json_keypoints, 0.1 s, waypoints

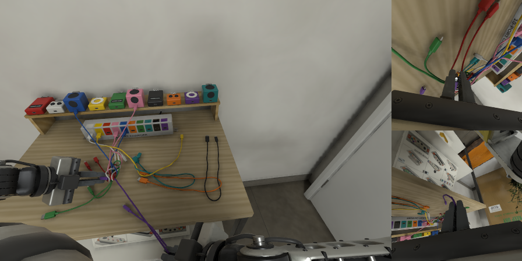R 175 121 84, -5 71 -70, -100 -7 0, 2. L 255 417 57, 67 -25 -70, 74 21 64, 8. Base. Head 25 42. Camera 116 36 506, 67 31 -67, 42 -91 0
{"right": {"points": [180.6, 35.7, 168.1, 185.7, 122.1, 84.3, 163.4, 120.6, 84.4]}, "left": {"points": [174.4, 446.7, 140.9, 265.3, 419.6, 66.0, 244.4, 413.7, 48.1]}, "base": [0.0, 0.0, 0.000], "head": [0.435, 0.734]}

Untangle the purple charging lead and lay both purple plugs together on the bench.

{"right": {"points": [178.8, 33.0, 169.5, 183.5, 118.8, 85.1, 163.4, 117.5, 85.1]}, "left": {"points": [169.5, 451.1, 132.6, 262.1, 415.6, 64.2, 248.1, 411.5, 50.4]}, "base": [0.1, -0.1, 0.000], "head": [0.424, 0.732]}
